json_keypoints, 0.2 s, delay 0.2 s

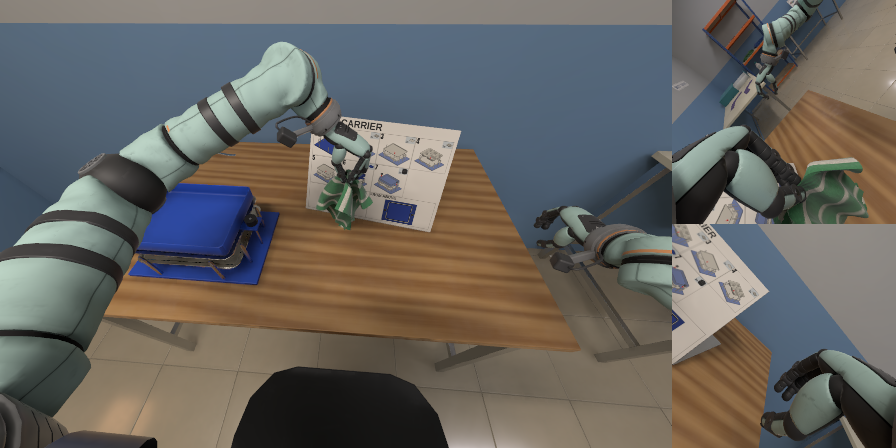R 436 -391 211, 34 -7 -94, 92 -18 34, 24, tips 13 21 105, 18 58 105, 3 58 105. L 498 -2 282, 0 -2 -100, 6 100 -2, 0, tips 13 -22 104, 17 -34 102, 5 -34 103. Base. Head 4 44. Camera 140 4 582, 62 5 -78, 7 -100 -1
{"right": {"points": [396.0, -382.6, 323.5, 416.0, -386.6, 203.2, 456.8, -394.7, 218.5], "thumb": [12.6, 20.9, 104.5], "index": [17.8, 57.8, 105.2], "middle": [3.3, 57.7, 105.3]}, "left": {"points": [498.0, 1.2, 402.0, 498.3, 8.2, 281.8, 497.1, -11.7, 282.3], "thumb": [12.9, -22.4, 103.8], "index": [16.9, -34.0, 102.4], "middle": [5.0, -34.4, 102.9]}, "base": [0.0, 0.0, 0.000], "head": [0.071, 0.769]}

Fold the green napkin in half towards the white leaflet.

{"right": {"points": [396.0, -382.8, 323.4, 416.0, -386.7, 203.1, 456.8, -394.8, 218.3], "thumb": [12.6, 21.1, 104.3], "index": [17.8, 58.4, 105.5], "middle": [3.2, 57.9, 105.4]}, "left": {"points": [498.0, 1.0, 401.9, 498.3, 8.1, 281.7, 497.2, -11.8, 282.2], "thumb": [14.8, -40.8, 98.1], "index": [15.2, -24.7, 97.3], "middle": [3.8, -31.2, 100.9]}, "head": [0.068, 0.769]}
